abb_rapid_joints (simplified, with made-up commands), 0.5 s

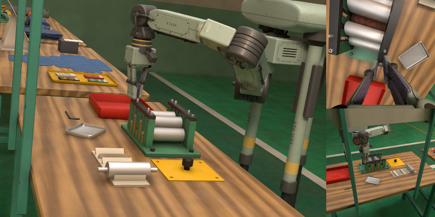R joints -58 114 73 115 62 94 -163, 624 -42 134, 0 1 -100, 98 20 1, 14. Torso joints 618. Base. Camera 1220 1562 474, -39 -90 -22, -92 37 13
MoveAbsJ [-57.9,113.7,73.4,115.4,62.0,93.9,-163.5], v10, fine, tool0;
g_MoveTo 14.0;
Set_torso [617.7];
Set_base [0.0,0.0,0.0];

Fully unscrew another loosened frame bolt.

MoveAbsJ [-55.2,106.3,67.6,114.7,65.3,102.5,-107.6], v60, fine, tool0;
Set_base [-0.1,-0.1,0.0];
